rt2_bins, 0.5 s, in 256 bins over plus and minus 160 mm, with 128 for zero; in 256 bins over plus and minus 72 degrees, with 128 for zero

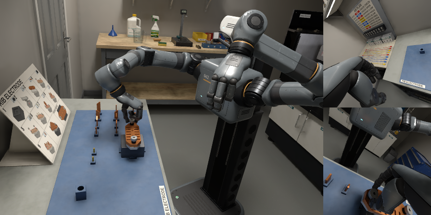R 546 -26 126, 0 0 -100, -84 54 0, 11, tips 16 25 124, 25 61 125, 6 44 75, -13 40 66. L 473 356 375, -1 0 -100, -88 -47 1, 35, tips 17 -21 124, 26 -72 125, 6 -72 124, -13 -40 67. Base. Camera 939 779 650, -49 -74 -45, -85 51 9

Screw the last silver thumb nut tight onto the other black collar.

0 131 127 128 127 128 27 255 129 133 126 128 123 126 128 128 124 128 128 124 128 128 128 128 128 128 163 128 128 128 128 128 128 128 128 128 128 128 128 128 128 128
